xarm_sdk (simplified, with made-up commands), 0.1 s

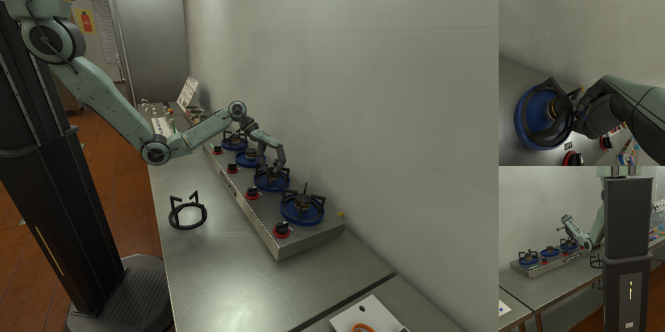R 707 151 160, 11 -32 -94, 99 -5 14, 21, tips 19 36 149, 28 76 150, 5 76 149, -16 77 146. Base. Camera 689 -643 603, -8 87 -48, 99 11 4
arm.set_servo_cartesian([706.8, 150.7, 160.3, 171.7, 18.2, 84.3])
arm.set_gripper_position(155)
arm.move_thumb(19.5, 36.0, 148.5)
arm.move_index(27.5, 75.9, 149.8)
arm.move_middle(4.9, 76.3, 149.3)
arm.move_ring(-15.9, 76.8, 145.7)
base.move(0.0, 0.0, 0.0)

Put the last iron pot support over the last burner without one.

arm.set_servo_cartesian([696.4, 134.4, 181.2, 171.7, 18.2, 83.8])
arm.set_gripper_position(191)
arm.move_thumb(19.5, 33.4, 148.5)
arm.move_index(27.5, 79.2, 149.8)
arm.move_middle(4.9, 78.5, 149.3)
arm.move_ring(-15.9, 79.1, 145.7)
base.move(-0.1, 0.0, 0.0)
